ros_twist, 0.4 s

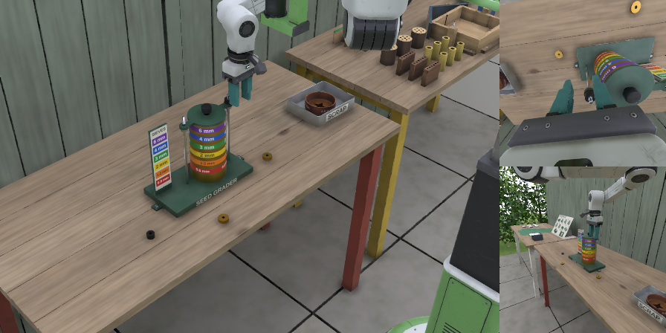R 680 64 254, 0 0 -100, -6 100 0, 38. Base. Camera -409 1129 1201, 55 -56 -62, -71 -71 1

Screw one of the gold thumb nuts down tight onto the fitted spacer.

twist: {linear: {x: -0.063, y: -0.100, z: -0.191}, angular: {x: 0.00, y: 0.00, z: 0.16}}
gripper: {position: 0.038}
cmd_vel: {linear: {x: 0.000, y: 0.000}, angular: {z: 0.000}}
